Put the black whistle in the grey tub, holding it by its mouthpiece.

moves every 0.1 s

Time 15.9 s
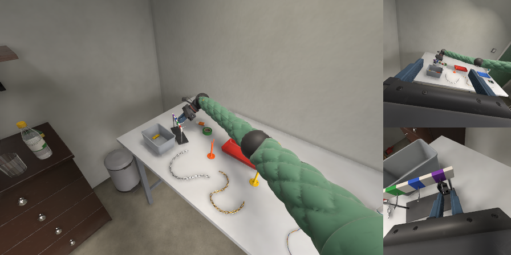C538 R478659465427564479473500596017e562605358 L376562338571507570570494429110e348652217

R505498499502499497500
R507497500502499495500
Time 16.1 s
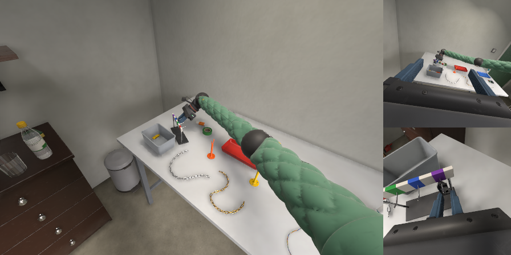C538 R479659465429567479472500596017e563605358 L376562338571507570570494429110e348652217

R508497501502499494500
R508497500503499494500
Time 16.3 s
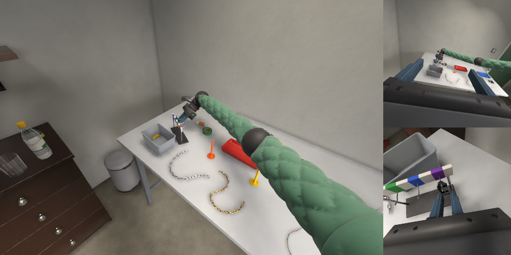C538 R481659466432570480471500596017e563603359 L376562338571507570570494429110e348652217

R508497500503499494500
R508497500502499494500
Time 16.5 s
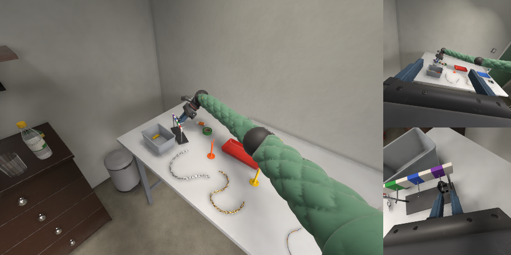C538 R482659466435574481471499596017e564603359 L376562338571507570570494429110e348652217

R499498497500500501500
hold
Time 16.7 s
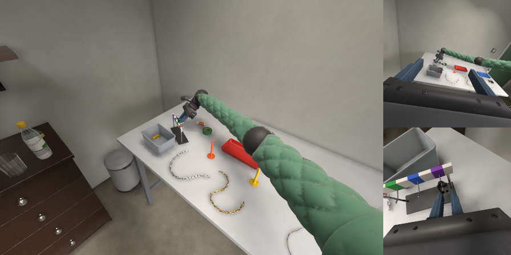C538 R481659466434573481471499596017e564602359 L376562338571507570570494429110e348652217

hold
hold
hold
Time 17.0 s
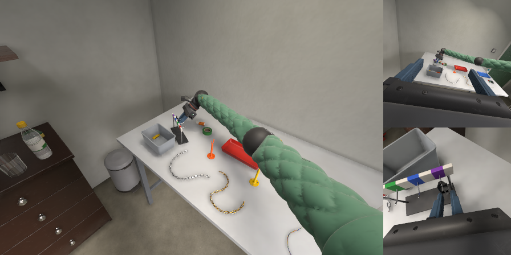C538 R481659466434572481471499596017e564603359 L376562338571507570570494429110e348652217

hold
R503498499500499498500
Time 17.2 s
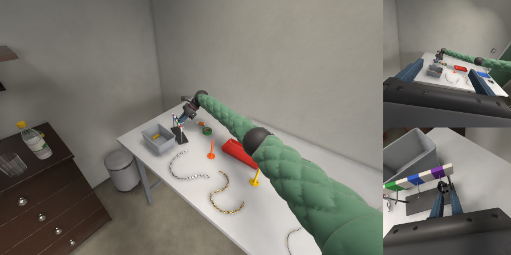C538 R481659466434573480471499596017e564603359 L376562338571507570570494429110e348652217

R505498500501499496500
R507498500502499495500
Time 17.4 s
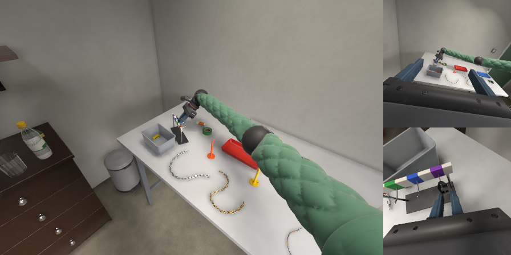C538 R482659466437575480470499595017e563601359 L376562338571507570570494429110e348652217

R507497500502500495500
R508496500502500495500
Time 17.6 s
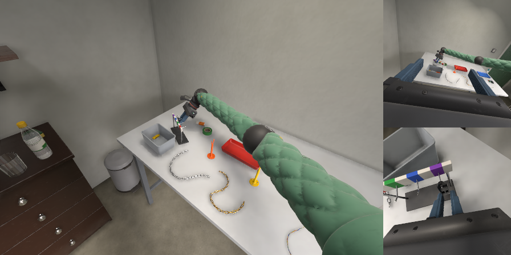C538 R483659467440578481470499595017e564601360 L377562338571507570570494429110e348652217

R507496500502500496500
R507496500502500496500
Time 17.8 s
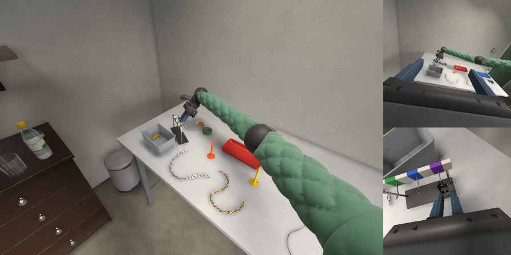C538 R485658467442580482470499595017e565600360 L376562338571507570570494429110e348652217

R506496500502500495500
R507496500502500495500
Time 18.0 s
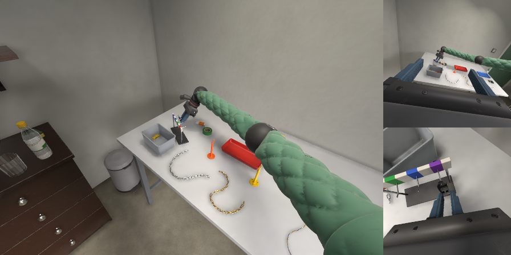C538 R486658468445582484470499595017e566599360 L376562338571507570570494429110e348652217

R507496500502500497500
R506496500
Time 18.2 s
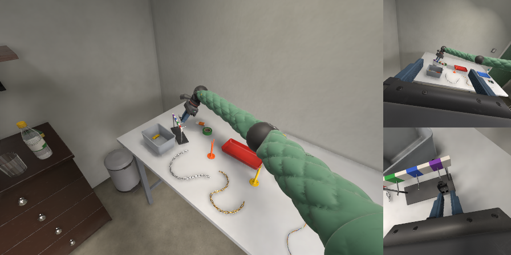C538 R487657468447583484470498595017e567598360 L377562338571507570570494429110e348652217

R504496500
R502496499
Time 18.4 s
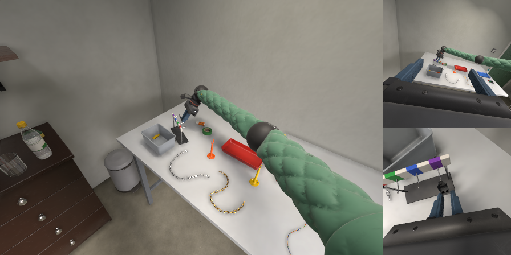C538 R488657469447583485470498595017e567598360 L376562338571507570570494429110e348652217

R501497498
hold
hold
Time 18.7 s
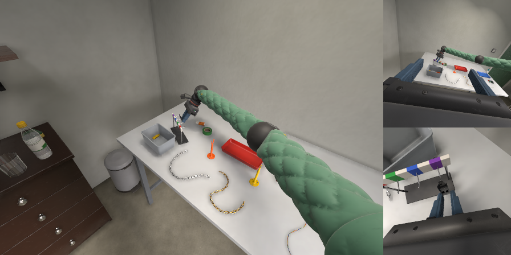C538 R488657468447583485470498595017e567598360 L376562338571507570570494429110e348652217

R507492499
R513483499500502500500
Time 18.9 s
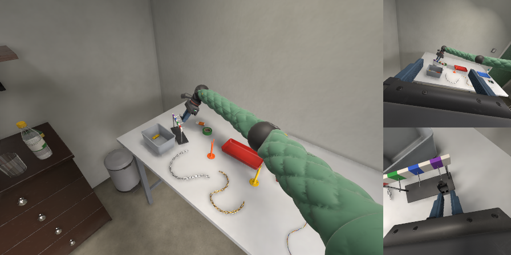C538 R489655469447583485470498595017e568598360 L376562338571507570570494429110e348652217

R519470494500508499500
R518462486499513499500
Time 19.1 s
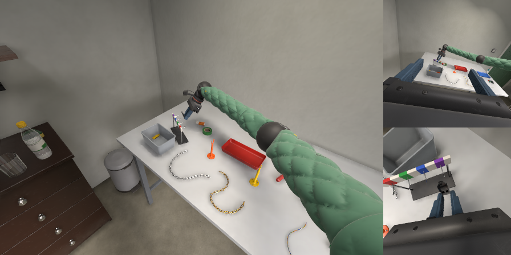C538 R493649467447584489477498597017e576598360 L377562338571507570570494429110e348652217

R514461481499516499500 L502498498
R503465478499517499500
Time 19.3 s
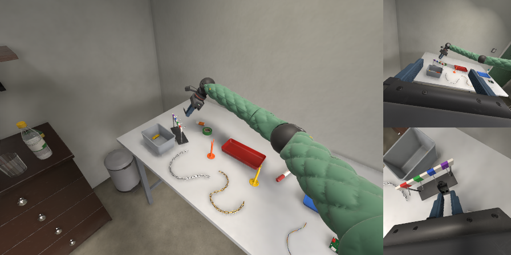C538 R495643464447584493486499599017e588598358 L376562338571507570570494429110e348652217

R493473475499518499500
R486480474499518499500
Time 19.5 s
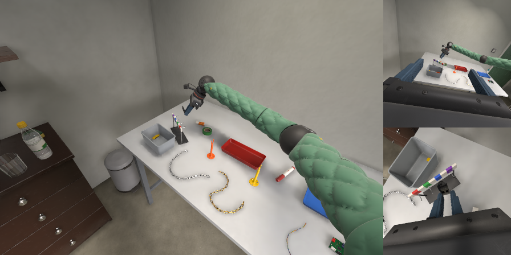C538 R492636458448585502503500600017e596598356 L376562338571507570570494429110e348652217

R481485474499518499500 L500499499
R478488474499518499500
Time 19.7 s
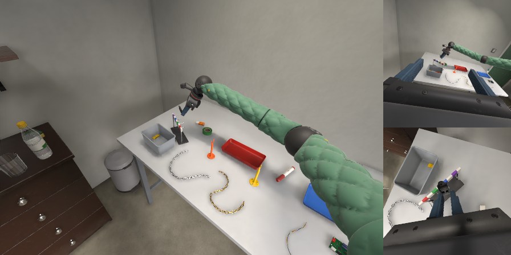C538 R488633453449586508516500599017e600599355 L376562338571507570570494429110e348652217

R477492473499518499500e500506498
R476494471499518499500e496507499
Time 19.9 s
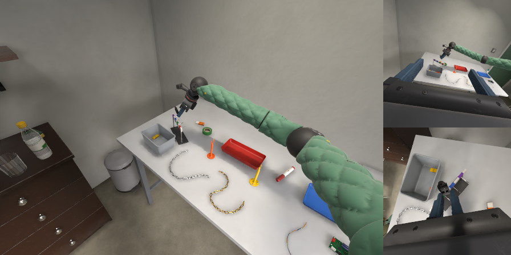C538 R484632449451586513526500596017e602600354 L376562338571507570570494429110e348652217

R475499470499518499500 L502498499
R473503469499518499500
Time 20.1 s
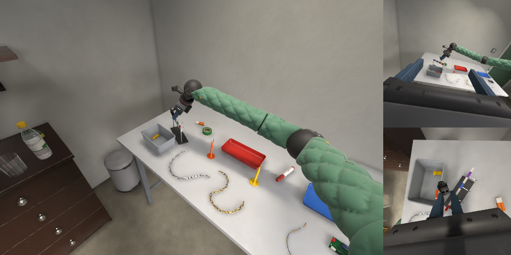C538 R477632441455587520543501591017e602601354 L376562339571507570570494429110e348652217

R472509469499518498500
R472513468499518498500
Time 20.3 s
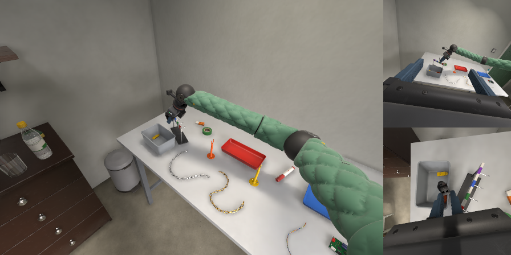C538 R471635434460588526554500584017e600603354 L376562339571507570570494429110e348652217

R473515468499517498500
R475516469499516499500
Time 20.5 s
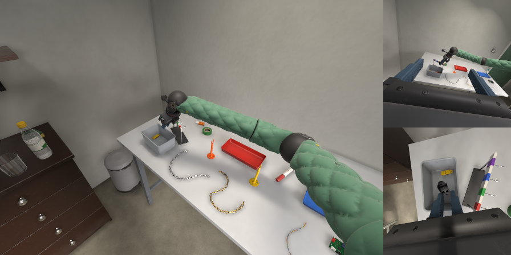C538 R465639428464589530564500577017e597605354 L376562339571507570570494429110e348652217

R481511477500512499500
R488507484500508499500
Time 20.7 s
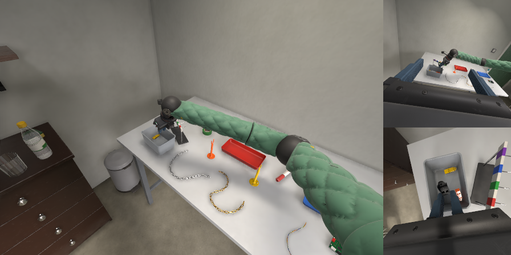C538 R461641424467589533570500571017e594608353 L376562339571507570570494429110e348652217

R495503491500504499500
R499501496500502500500
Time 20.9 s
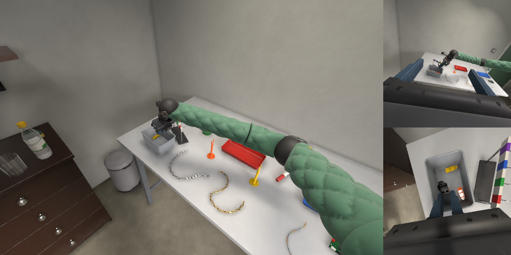C538 R460642422469589533572499569017e593608353 L377562339571507570570494429110e348652217

hold
hold
hold
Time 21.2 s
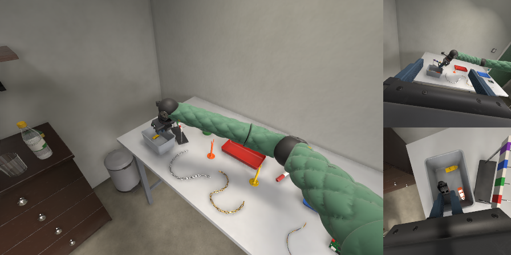C538 R460642422469589533572500569017e592608353 L376562339571507570570494429110e348652217

hold
R501498500
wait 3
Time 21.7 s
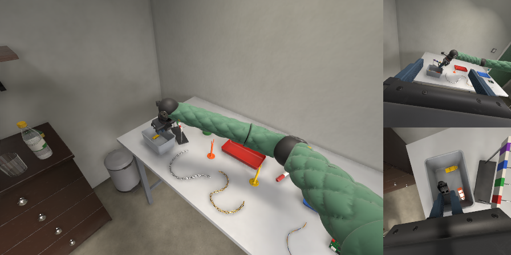C538 R460642423469589533572500569017e592608353 L377562339571507570570494429110e348652217

R498503502498500498500
R495509505495500495500
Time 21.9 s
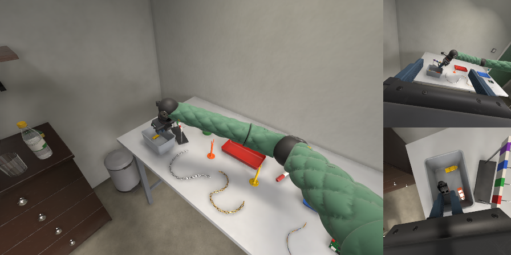C538 R460643423469590532572500569017e591608354 L376562339571507570570494429110e348652217

R491517508491500492500
R490524509489500490500
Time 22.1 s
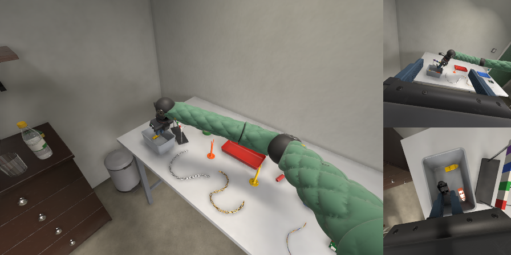C538 R458647425475593526572500569017e585607356 L376562339571507570570494429110e348652218

R493531506488500488500
R498535503488500488500
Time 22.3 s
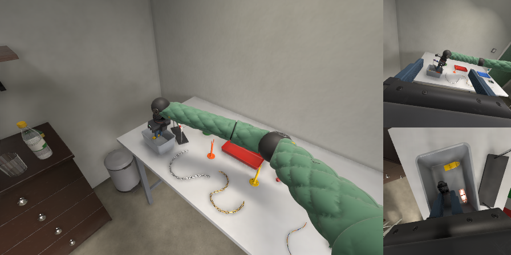C538 R456653427483597518572500569017e577606357 L377562339571507570570493429110e348652217

R501531500490500490500
R501525498492500492500
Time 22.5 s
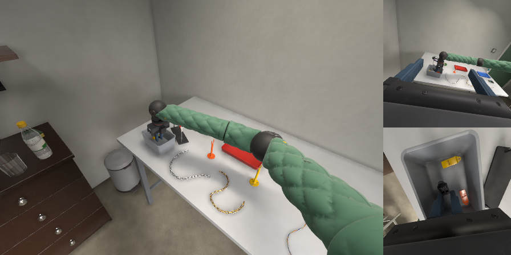C538 R456661427490599510572500569017e571606357 L377562339571507570570494429110e348652217

R501518499495500495500
R501514499497500497500
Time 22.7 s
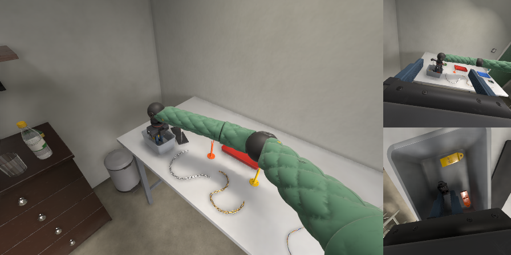C538 R456665427494600506572500569017e567607357 L377562338571507570570494429110e348652217

R502512499
R501510499500500499500
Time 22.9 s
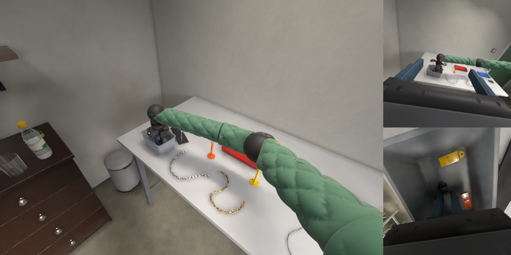C538 R456668427496600504572500569017e566608357 L377562338571507570570494429110e348652217

R501506499
hold
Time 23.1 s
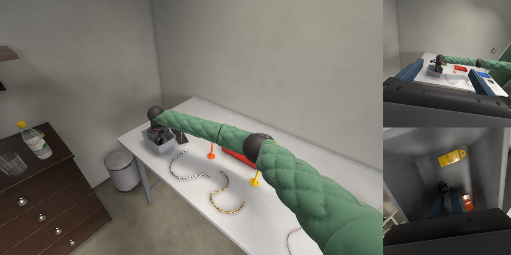C538 R456670427497600504572500569017e565608357 L377562339571507570570494429110e348652217

R500498499
hold
hold
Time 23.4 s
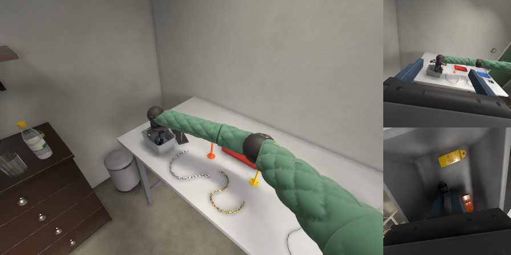C538 R456670427497600504572500569017e565608357 L377562339571507570570494429110e348652217

hold
R501498499500500500518
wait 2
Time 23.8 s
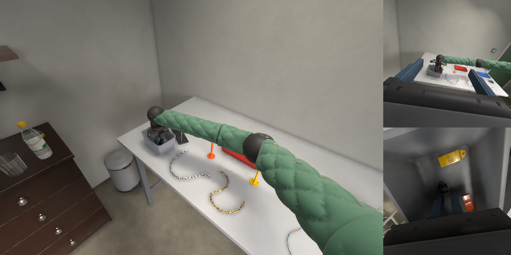C538 R456670427497600504572500569020e565608357 L377562339571507570570494429110e348652217

hold
hold
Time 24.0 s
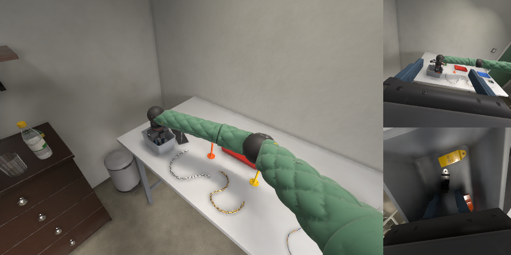C538 R456670427497600504572500569035e565608357 L377562339571507570570494429110e348652217

hold
R501494499
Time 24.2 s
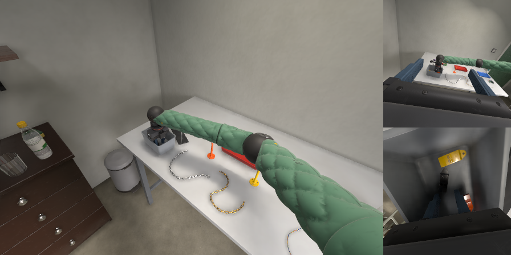C538 R456670427497600504572500569035e565608357 L377562339571507570570494429110e348652217

R501487499
R501475499502500502500
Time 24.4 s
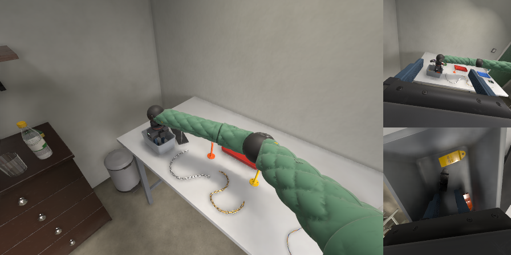C538 R456668427497600504572500569035e566607357 L377562339571507570570494429110e348652217

R501464499505500505500e509495502
R502457498507500508500
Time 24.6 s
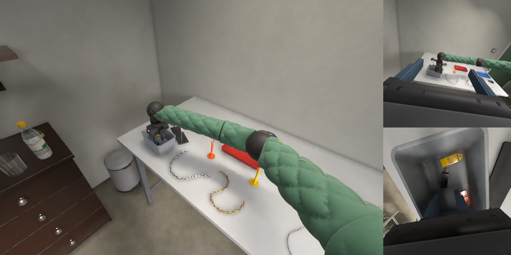C538 R456661427493599508572500569035e569606358 L377562339571507570570494429110e348652217

R504452496510500510500
R507450493511500511534
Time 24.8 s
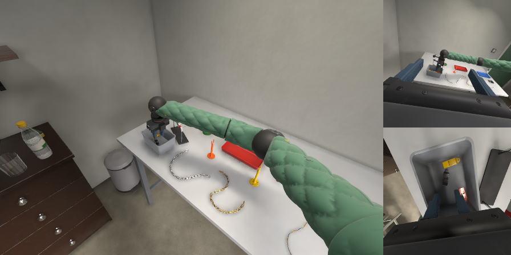C538 R457651426486598515572500569035e575604358 L377562338571507570570494429110e348652217

R512452489511500511500
R515455485510500511540
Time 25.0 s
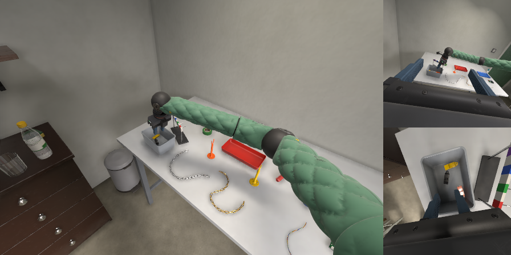C538 R459641424479595523572500569045e584603357 L377562339571507570570494429110e348652217

R516461483509500509540
R514468485507500507540
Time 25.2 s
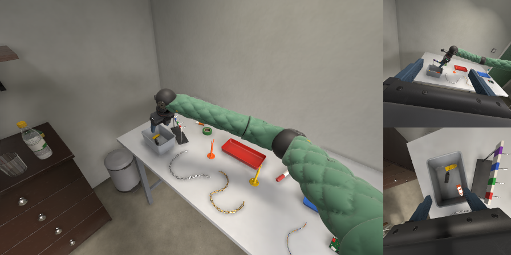C538 R462633421472592529572500569085e592602356 L377562339571507570570494429110e348652217

R511478489505500505525
R507487493503500503500
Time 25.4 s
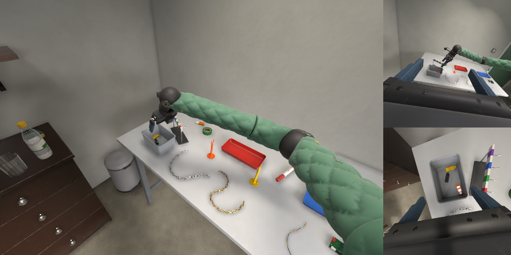C538 R464628419469589533572500569110e596602355 L376562339571507570570494429110e348652218

R503494497
R501497499500500501500
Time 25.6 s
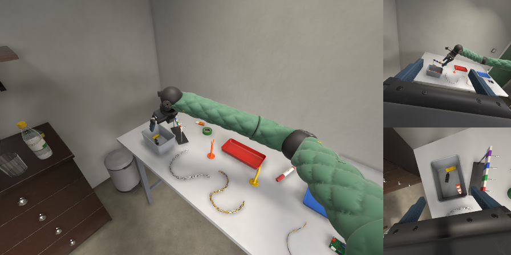C538 R464627418468588534572500569110e597602355 L376562339571507570570494429110e348652218

L501498498
hold
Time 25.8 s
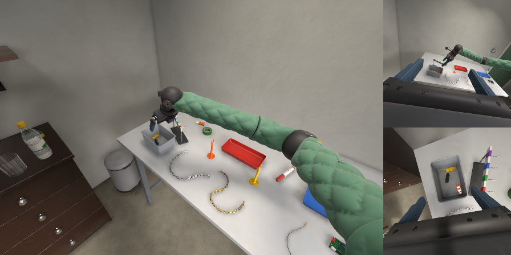C538 R464627418467588534572500569110e598602354 L376562339571507570570494429110e348652217

hold
hold
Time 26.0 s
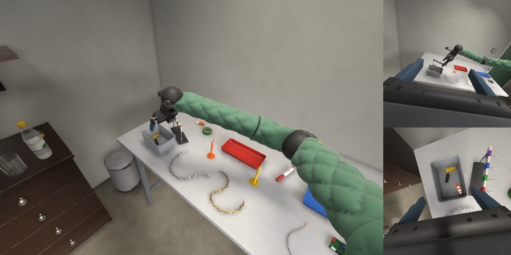C538 R464627418467588534572500569110e598602354 L376562339571507570570494429110e348652217

L501498499
R501499499
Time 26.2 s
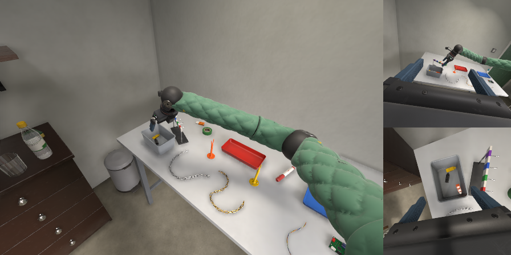C538 R464627418467588534572500569110e598602354 L376562339571507570570494429110e348652217

hold
hold
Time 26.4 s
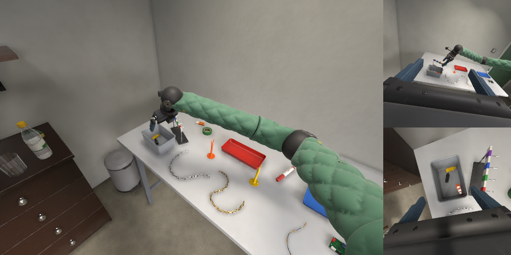C538 R464627418467588534572500569110e598602354 L376562339571507570570494429110e348652217

hold
hold
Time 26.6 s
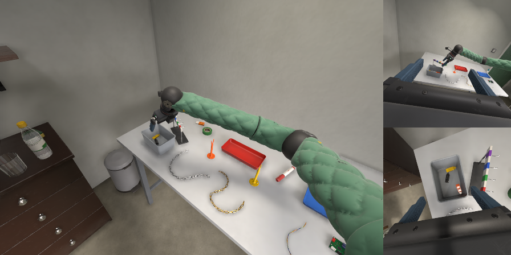C538 R464627418467588534572500569110e598602354 L376562339571507570570494429110e348652217

done
